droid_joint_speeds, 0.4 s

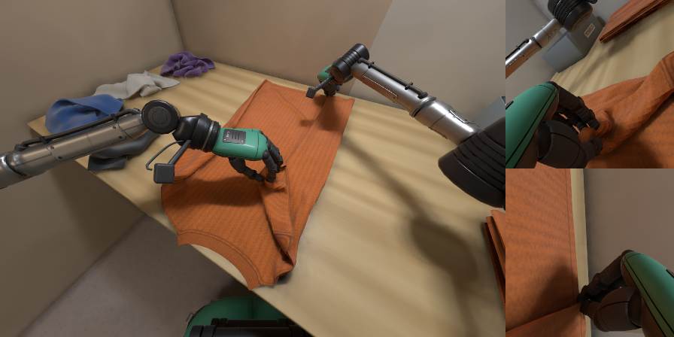R joints 95 29 -73 53 36 -52 6, 822 -291 29, 28 -51 -81, 94 34 11, 0, tips 14 45 123, 23 52 126, 5 45 124, -13 47 121, -27 49 109. L joints 86 51 -74 119 110 -44 -39, 433 -25 41, 0 -38 -93, 3 93 -38, 11, tips 15 -36 123, 21 -61 125, 4 -64 126, -13 -65 123, -29 -65 111. Torso joints 123. Base. Head 0 34. Camera 213 0 346, 62 0 -78, 0 -100 0

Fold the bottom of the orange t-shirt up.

[0.00, 0.00, 0.00, 0.00, 0.00, 0.00, 0.00, 1.00, 0.000, 0.000, 0.000, 0.000, 0.000, 0.000, 0.000, 0.000, 0.000, 0.000, 0.000, 0.000, 0.000, 0.000, 0.000, -0.02, 0.07, 0.05, 0.01, 0.07, -0.04, -0.06, 0.57, 0.000, 0.009, 0.001, 0.000, -0.009, 0.000, 0.001, -0.010, -0.004, 0.001, -0.005, -0.001, 0.002, -0.009, -0.001, 0.000, 0.000, 0.000, 0.000, 0.00, 0.00]
